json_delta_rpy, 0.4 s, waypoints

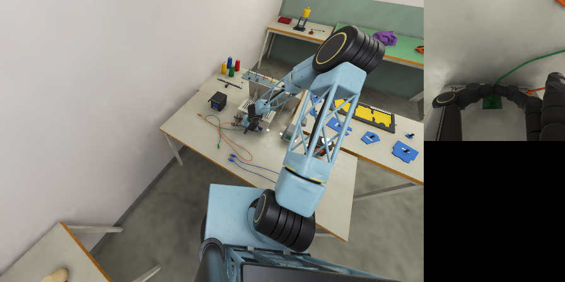R 708 -5 49, 32 -6 -95, 42 90 9, 0, tips 0 -15 158, 30 114 166, 0 8 162, -30 124 158. Base. Camera 8 210 932, 53 5 -85, 9 -100 0

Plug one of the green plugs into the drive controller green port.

{"arm": {"position": {"x": 10.6, "y": -5.1, "z": 1.0}, "rotation": {"roll": -0.1, "pitch": -0.1, "yaw": 0.3}, "thumb": {"thumb_x": 0.0, "thumb_y": 7.8, "thumb_z": -4.2}, "index": {"index_x": 0.0, "index_y": 7.3, "index_z": -6.0}, "middle": {"middle_x": 0.0, "middle_y": -14.8, "middle_z": -9.4}, "ring": {"ring_x": 0.0, "ring_y": 4.0, "ring_z": -4.0}}, "base": {"forward": 0.2, "left": 0.0, "turn_left": 0.0}}
